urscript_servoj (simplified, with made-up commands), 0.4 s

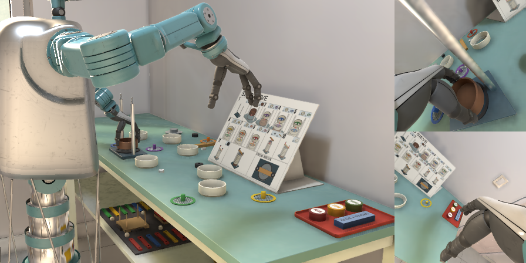R joints 105 94 -81 127 -101 73 -145, 410 -400 1099, 0 0 -100, 100 0 0, 96, tips 15 -12 123, 21 106 124, 4 106 125. L joints 92 86 -130 115 16 -40 93, 387 453 816, 0 0 -100, -95 -32 0, 82, tips 15 2 124, 24 -95 125, 6 -95 125. Torso joints 318. Base. Camera -154 -1395 1273, 41 88 -21, 91 -42 0
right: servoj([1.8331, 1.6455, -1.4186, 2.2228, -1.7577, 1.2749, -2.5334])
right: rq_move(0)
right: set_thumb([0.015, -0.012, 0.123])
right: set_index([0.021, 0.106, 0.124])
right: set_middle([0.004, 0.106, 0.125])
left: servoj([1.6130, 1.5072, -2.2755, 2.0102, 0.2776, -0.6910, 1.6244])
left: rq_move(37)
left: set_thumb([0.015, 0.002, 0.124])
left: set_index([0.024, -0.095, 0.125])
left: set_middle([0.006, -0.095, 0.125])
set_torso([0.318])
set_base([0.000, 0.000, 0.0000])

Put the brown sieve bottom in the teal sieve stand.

left: servoj([1.5977, 1.4884, -2.2771, 1.9881, 0.2586, -0.6795, 1.6532])
left: rq_move(76)
left: set_thumb([0.016, -0.012, 0.126])
left: set_index([0.023, -0.087, 0.126])
left: set_middle([0.006, -0.088, 0.125])
